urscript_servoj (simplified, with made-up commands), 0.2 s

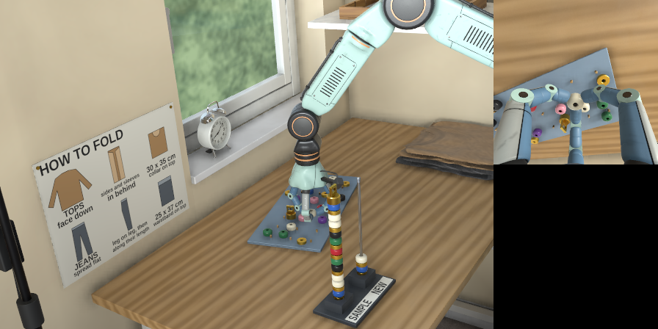R joints -21 46 91 -5 36 -26, 499 197 54, 0 0 -100, 63 77 0, 19, tips 0 -18 132, 15 8 132, -15 8 132. Torso joints 283. Base. Camera -259 1373 817, 57 -72 -40, -80 -59 -10
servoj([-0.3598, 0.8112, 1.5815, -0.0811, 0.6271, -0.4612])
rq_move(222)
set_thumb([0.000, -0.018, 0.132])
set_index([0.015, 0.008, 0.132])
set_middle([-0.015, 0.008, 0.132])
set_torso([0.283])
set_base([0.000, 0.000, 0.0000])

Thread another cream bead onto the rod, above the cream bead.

servoj([-0.3874, 0.7039, 1.6327, -0.0745, 0.6934, -0.5389])
rq_move(248)
set_thumb([0.000, -0.014, 0.130])
set_index([0.010, 0.006, 0.129])
set_middle([-0.010, 0.006, 0.130])
set_base([0.000, 0.000, -0.0001])
